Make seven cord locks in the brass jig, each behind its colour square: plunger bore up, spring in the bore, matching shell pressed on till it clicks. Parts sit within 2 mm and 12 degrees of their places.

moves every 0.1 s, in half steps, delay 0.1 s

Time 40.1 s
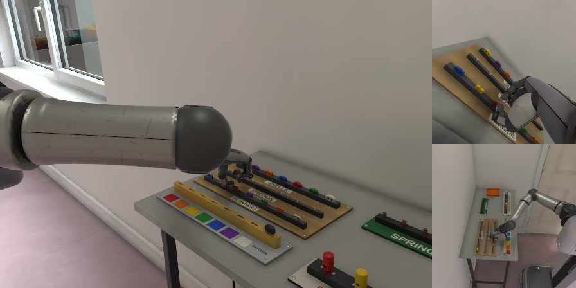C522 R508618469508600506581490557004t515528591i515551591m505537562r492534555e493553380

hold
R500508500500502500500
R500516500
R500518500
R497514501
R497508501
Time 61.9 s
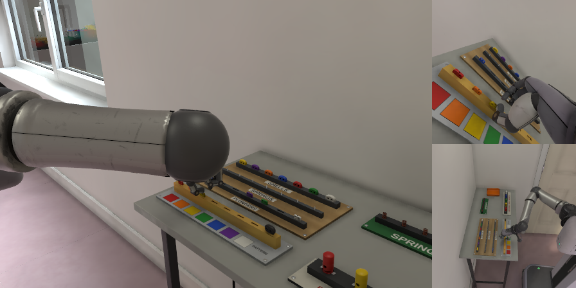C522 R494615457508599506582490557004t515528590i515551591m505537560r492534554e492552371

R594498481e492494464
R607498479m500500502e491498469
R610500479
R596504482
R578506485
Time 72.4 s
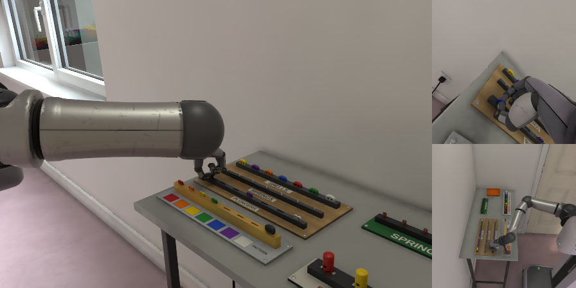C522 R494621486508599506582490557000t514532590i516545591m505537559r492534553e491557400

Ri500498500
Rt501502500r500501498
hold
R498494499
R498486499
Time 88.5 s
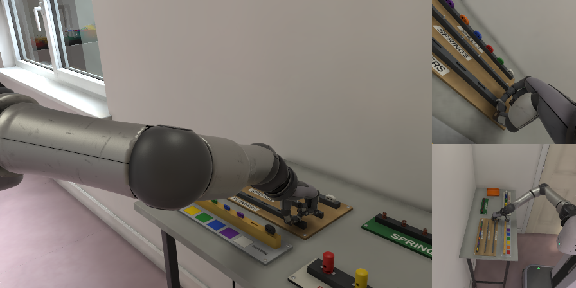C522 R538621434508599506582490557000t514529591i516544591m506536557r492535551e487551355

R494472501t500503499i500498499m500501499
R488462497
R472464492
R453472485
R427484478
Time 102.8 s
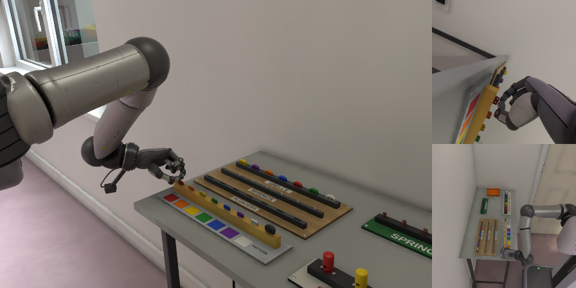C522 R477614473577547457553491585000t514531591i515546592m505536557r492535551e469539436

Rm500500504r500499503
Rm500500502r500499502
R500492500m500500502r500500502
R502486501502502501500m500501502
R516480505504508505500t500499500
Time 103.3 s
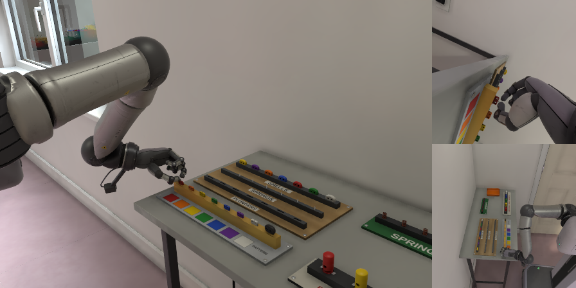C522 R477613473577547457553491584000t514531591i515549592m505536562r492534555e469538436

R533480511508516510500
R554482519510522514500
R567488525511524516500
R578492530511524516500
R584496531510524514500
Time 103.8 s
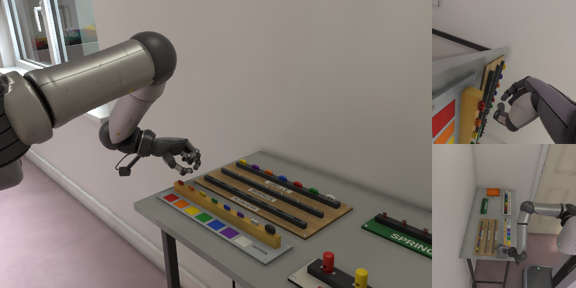C522 R488610477565557450566491575000t514530591i515549592m505537563r492534555e473537432

R589498534508516510500
R589500534504508505500
R584504531
R575510528
R556522520
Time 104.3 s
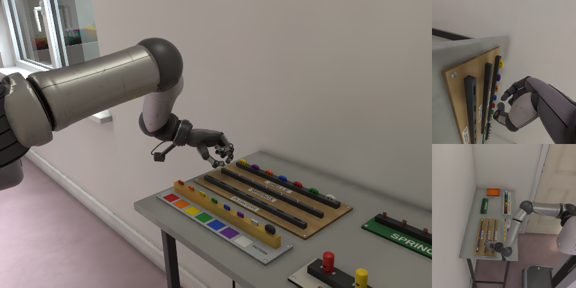C522 R507611484558561447572492569000t514530591i515549592m505537563r492534555e475540431

R538530514
R518526509
R507514504
hold
hold
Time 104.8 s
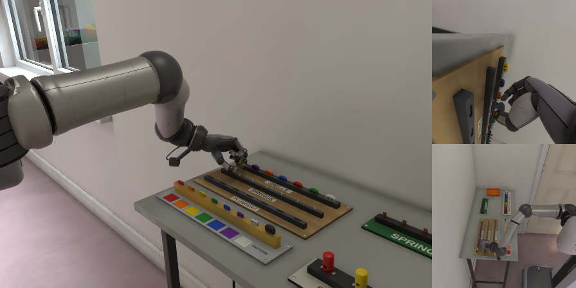C522 R512616486559561447571492570000t514530591i515549592m505537563r492534555e474545432

hold
hold
hold
R498496499
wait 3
R498508499
R498514499
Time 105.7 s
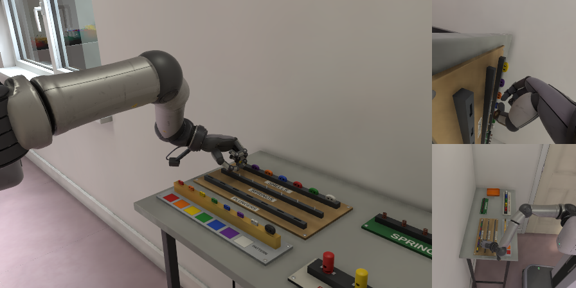C522 R512616486559561447571492570000t514530591i515549592m505537563r492534555e474544432

R498518499
R497516501
hold
R498506499
hold
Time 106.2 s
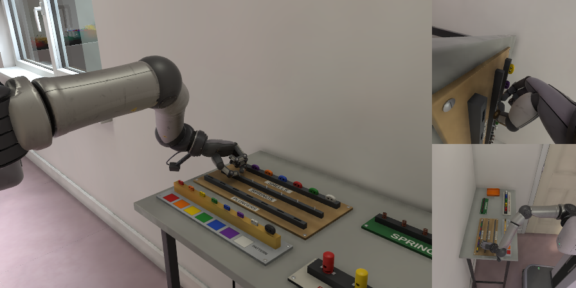C522 R512619486559561447571492570000t514530591i515549592m505537563r492534555e474547432

hold
hold
Rt501505500i501495500
hold
Ri501495500
Rt500500499i500499499
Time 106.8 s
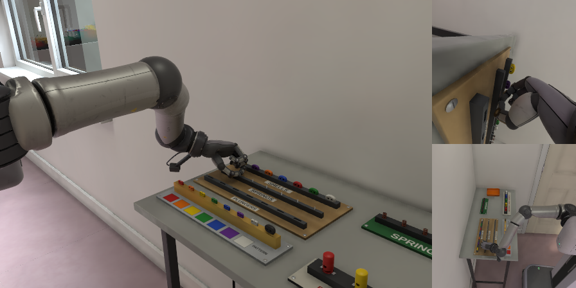C522 R512619486559561447571492570000t515534591i516545592m505537563r492534555e474547432

Rt500502498i500497498m500500499r500500499
Rt500501498i500498498m500500497r500500497
Rt500502499
Rm500500497
Rm500500497r500501498
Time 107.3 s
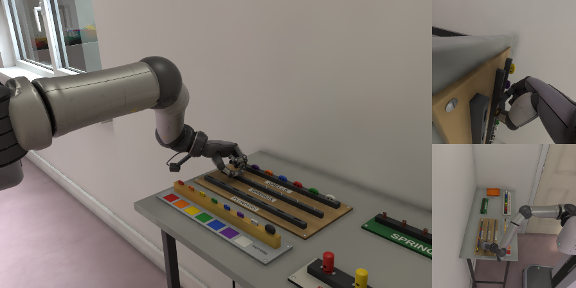C522 R512619486559561447571492570000t515534590i516544591m505537559r492534553e474547432

hold
hold
R497496501
R497492501
R497486501
R498480499
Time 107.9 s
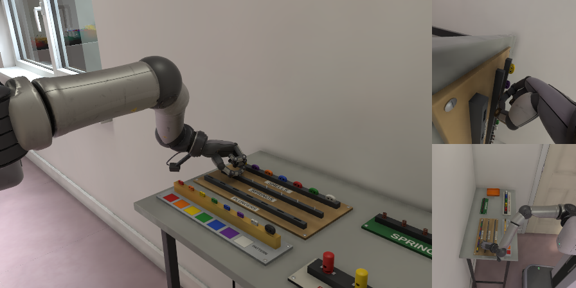C522 R512618486559561447571492570000t515534590i516544591m505537557r492535551e474546432

R498472499
R492468495
R479464485
R462466474e513470482
R449474464
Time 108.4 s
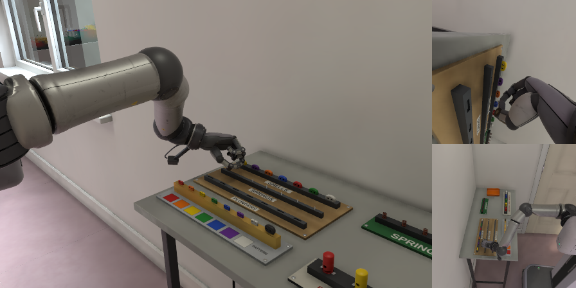C522 R510613484559561447571492570000t515534590i516544591m505537557r492535551e475540430

R440484456
R432490450
R427494447498496496500
R422496447494488491500
R425500446491482488500
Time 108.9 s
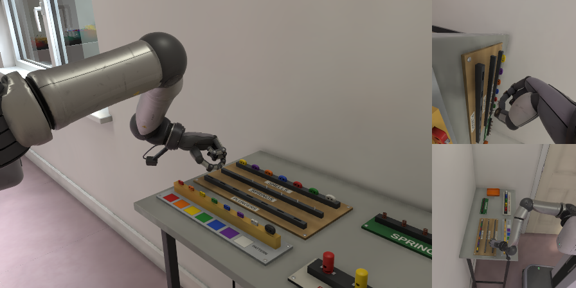C522 R497610474560560448570491571000t515534590i516544591m505537557r492535551e477535427

R431504452488478485500i500497499m500500499r500500499
R443508460488476485500t500503499
R457512471488476485500t500502499i500498499
R473512483491480488500e479500522
R486510492494488491500e476496523
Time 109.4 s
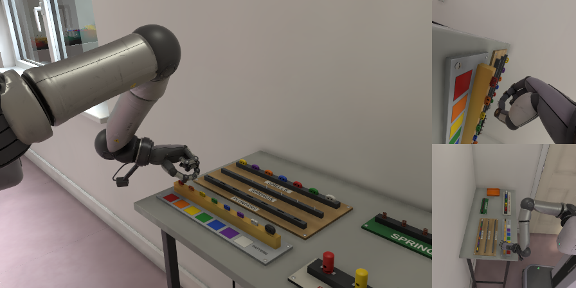C522 R485611465575549455556490583000t515534590i516544592m506537557r492535550e473534431

R495506497e483494516
Re490496508
hold
hold
hold
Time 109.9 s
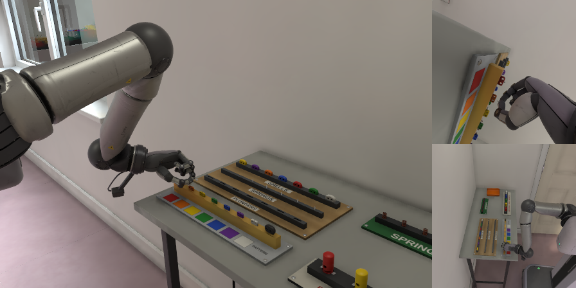C522 R484612465578546457552491585000t515534590i516544592m506537557r492535550e471533433

hold
R499502502
R500504500
R500504500
R498504499
hold
R497502501
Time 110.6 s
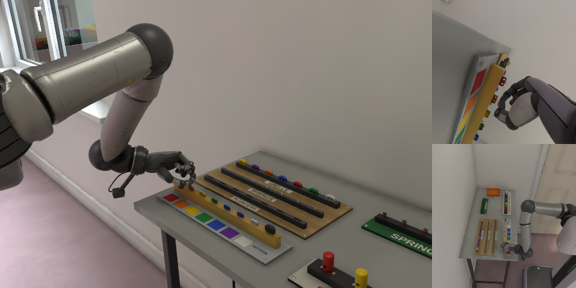C522 R484613465577546457552491585000t515534590i516544592m506537557r492535550e471534433

R499502502
R500502500
hold
R498500499
hold
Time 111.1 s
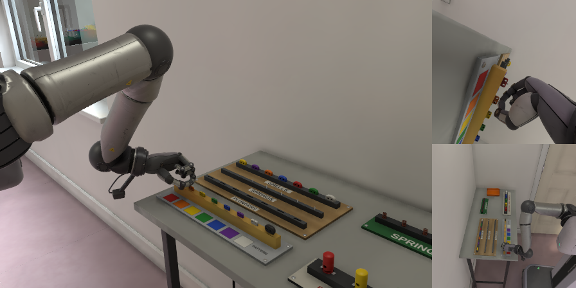C522 R484614465578546457552491585000t515534590i516544592m506537557r492535550e471534433

hold
hold
R500496500
hold
hold
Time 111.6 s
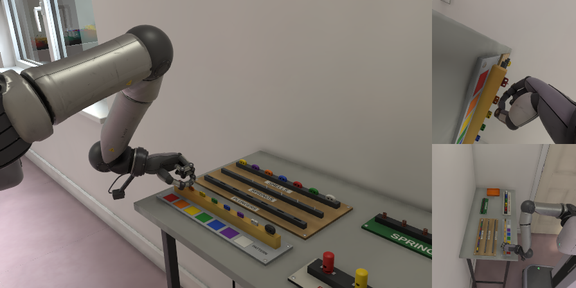C522 R484613465578546457552491585000t515534590i516544592m506537557r492535550e471534433

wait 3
R497500501
R497502501i500499499
Rt500501500i500499500
Rt500499500i500501500
Rt500497500i500502500
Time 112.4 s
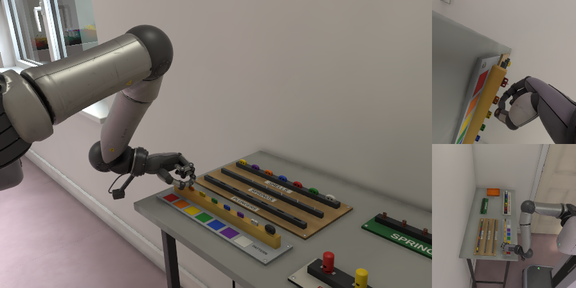C522 R484614465577546457552491585000t515534590i516544592m506537557r492535550e471534433

Ri500503500
Rt500498500i499503500m500500502r500499502
Rm500500504r500499503
R498492499m500500502r500499504
R502486501502502501500i500501500m500500502
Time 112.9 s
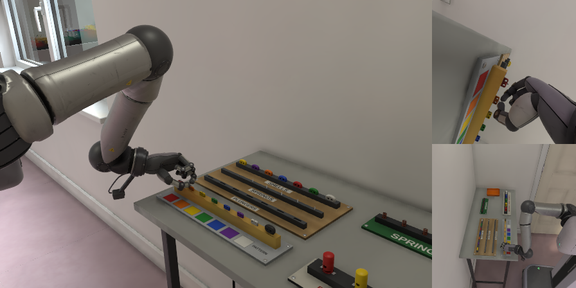C522 R484614465578546457552491585000t515531590i515548592m506537559r492534553e471534433

R516480505504508505500m500500502r500500502
R535480512508516510500
R555482518510522514500m500500502r500500501
R569486522511526516500
R580492526511526516500
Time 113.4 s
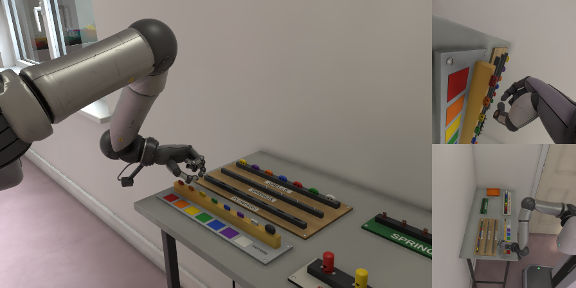C522 R492610467568554451563491577000t514531590i515549592m506537562r492534555e474531429

R588494529510524514500
R591498531508516510500
R593500532e516518486
R585504530e512524491
R576512526
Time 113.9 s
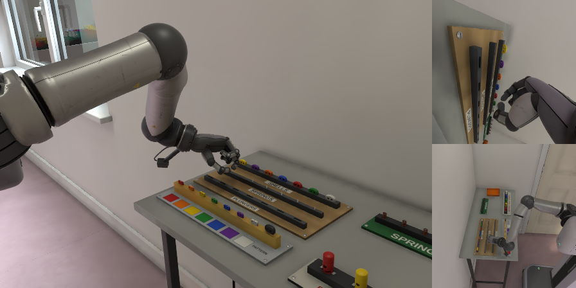C522 R511610474558561447572492569000t514531590i515549592m506537562r492534555e478534425

R556522520
R538532514
R519526507
R508514503
hold
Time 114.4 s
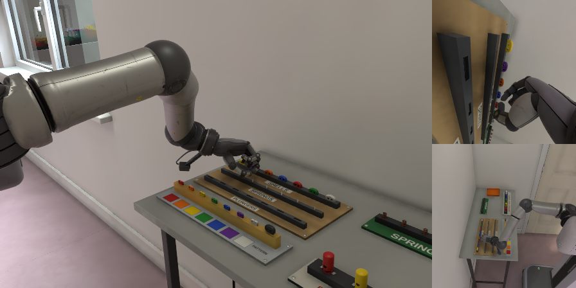C522 R519616477559561447572492569000t514531590i515549592m506537562r492534555e478540427

hold
hold
R498506499
R498514499
R498518499
R497514501
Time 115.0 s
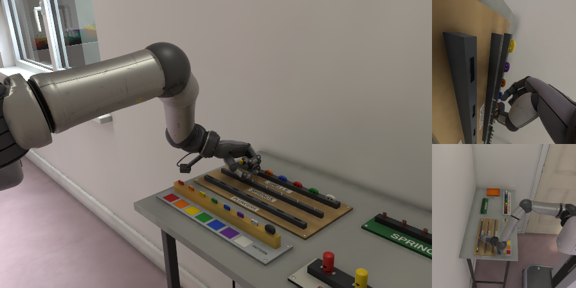C522 R519618477559561447571492569000t514531590i515549592m506537562r492534555e478541427

R497510501
hold
hold
hold
Rt500505500i500495500
hold
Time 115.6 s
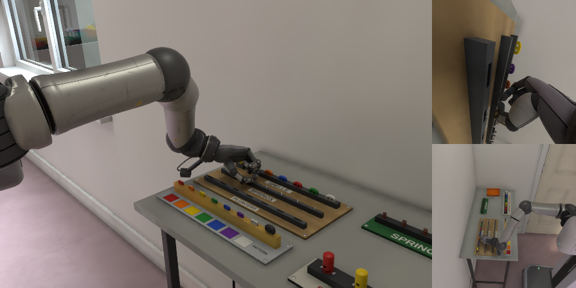C522 R519619477559561447571491569000t514531590i515548592m506537562r492534555e478542427

Ri501495500
Rt500499500i500499500
Rt501502498i501497498m500500499r500500499
Rm500500497r500500497
Rt501503498i501497498
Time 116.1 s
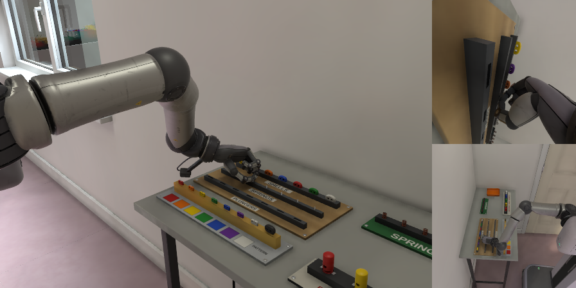C522 R519619477559561447571491569000t515534590i516544592m506537561r492534555e478542427

Rm500500497
Rm500500497r500500498
Rt500503499r500500498
Rm500500498
hold
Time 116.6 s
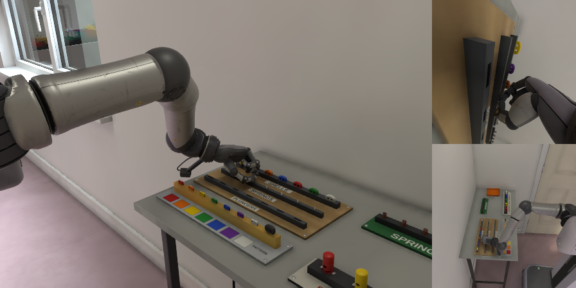C522 R519619477559561447571491569000t515534590i517544592m506537557r492534551e478542427

Rr500501499
R498496499
R498492499
R498488499
R497480501
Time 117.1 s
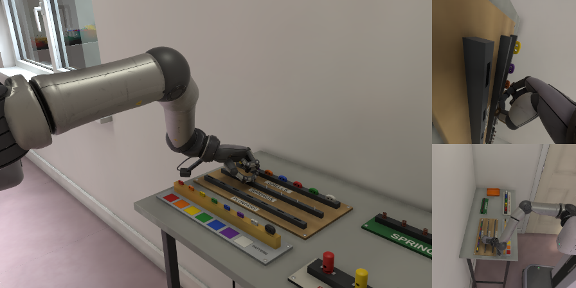C522 R519619477559561447571491569000t515534590i517544592m506537556r492535550e478542427

R497474501
R492466495
R478464486
R462466474
R448474466
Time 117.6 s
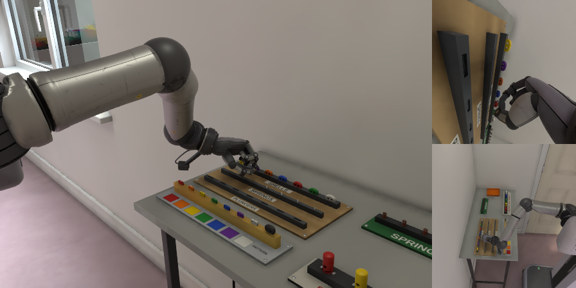C522 R517613476559561447571491570000t515534590i517544592m506537556r492535550e479536425

R438482459
R430490454e505478484
R425496451497496498500
R421498449494488491500
R423500450491482488500
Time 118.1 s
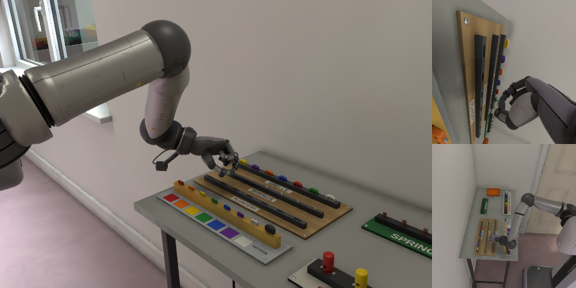C522 R504610466560561448570491571000t515534590i517544592m506537556r492535550e479530422

R427504455488478485500
R441506463488476485500
R456512473488476485500
R473512483491480488500
R486510492494488491500
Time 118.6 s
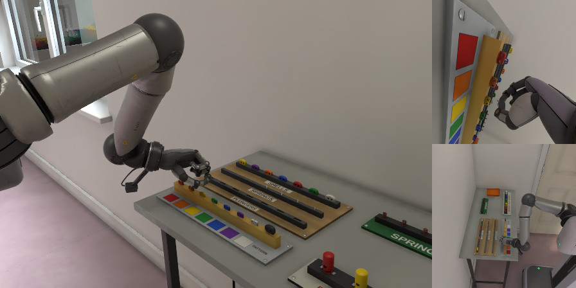C522 R491611458574549455556491582000t515534590i517544592m506537556r492535550e476529427

R495506497
hold
hold
hold
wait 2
R499500502
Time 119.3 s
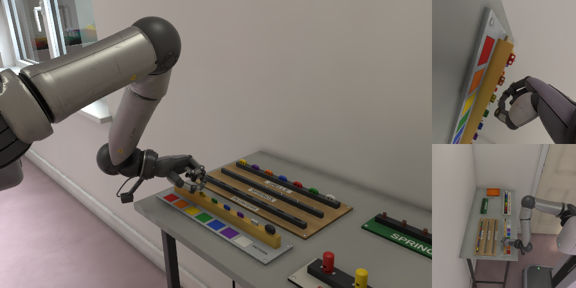C522 R490612457577546457553491584000t515534590i517544592m506537556r492535550e475530428

R500502500
hold
R498504499
hold
R498504499
hold
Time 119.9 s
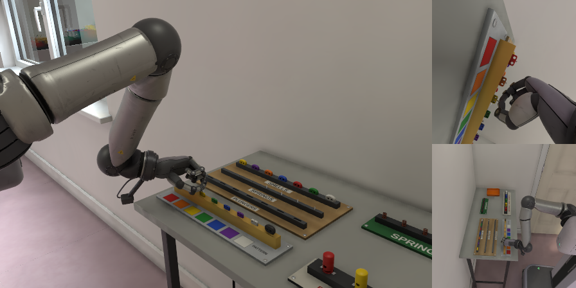C522 R490613457577546457553491584000t515534590i517544592m506537556r492535550e475531428

R498502499
hold
hold
R499500502t501504498r500500499
hold
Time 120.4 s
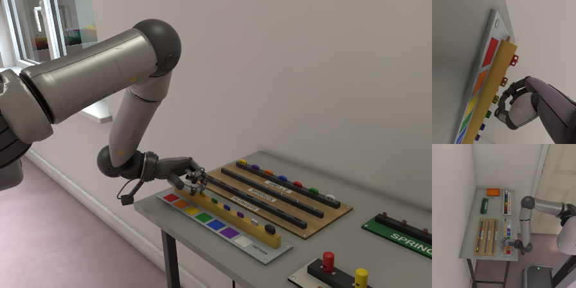C522 R490614457577546457553491584000t515534590i517544592m506537556r492535550e475531428

R499498502
R498496499
hold
hold
hold
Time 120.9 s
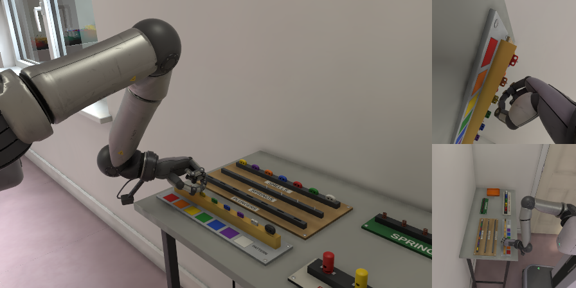C522 R490613457577546457553491584000t515534590i517544592m506537556r492535549e475531428

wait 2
R499500502
R499502502t501503499i500498499
Rt500501500i500499500
Rt500499500i500501500
R498500499t500497500i500502500
